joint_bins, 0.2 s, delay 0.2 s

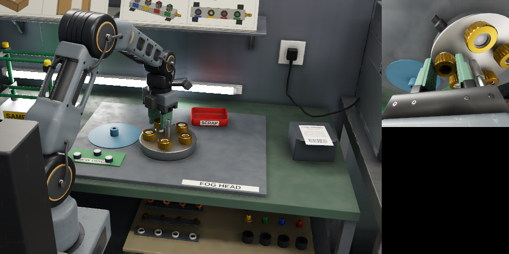R joints 18 32 91 0 57 -165, 532 -159 72, 0 -1 -100, -55 -84 0, 37. Torso joints 454. Base. Camera -670 -404 698, 88 11 -47, 14 -99 3

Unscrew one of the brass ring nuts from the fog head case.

128 125 126 128 133 128 71 128 128 128 128
